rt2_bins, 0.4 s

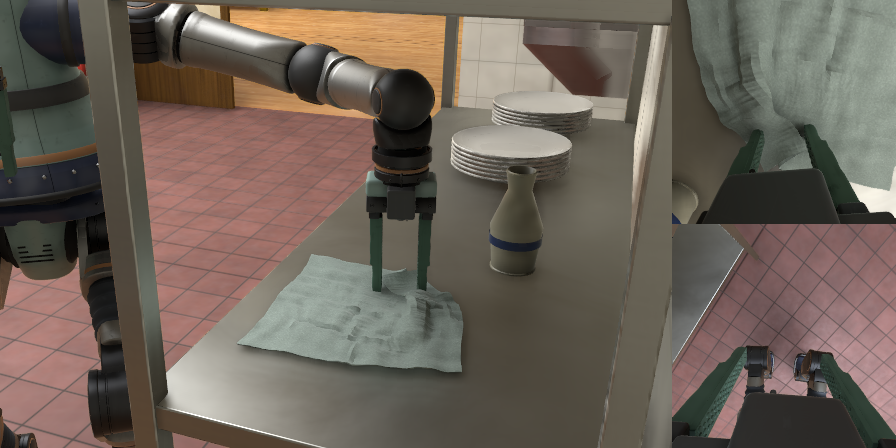R 408 42 173, 0 0 -100, 0 -100 0, 80. L 475 530 14, 0 1 -100, -29 -96 -1, 43. Camera 1262 288 432, -90 19 -38, 20 98 0

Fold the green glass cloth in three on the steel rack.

0 128 128 128 128 128 128 0 131 138 128 128 128 128 1
